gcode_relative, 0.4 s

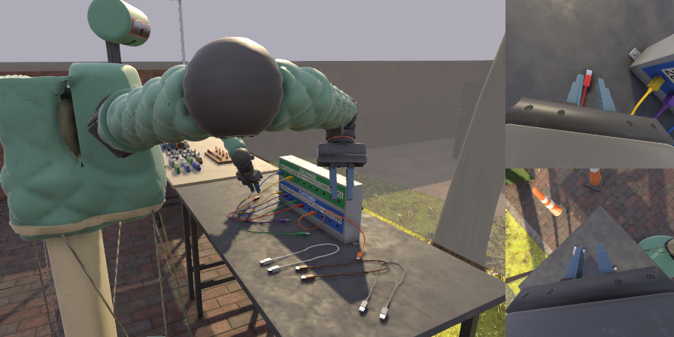R 559 -500 311, -19 -45 -87, -92 40 0, 24. L 589 287 55, 40 32 -86, 63 -78 0, 24. Base. Camera 150 -1140 590, 28 92 -28, 96 -29 -2

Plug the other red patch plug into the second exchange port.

T1 G91 G1 X-0.1 Y-5.4 Z2.8 A0.0 B0.2 C-1.3 S23.8
T2 G91 G1 X1.0 Y1.0 Z-0.5
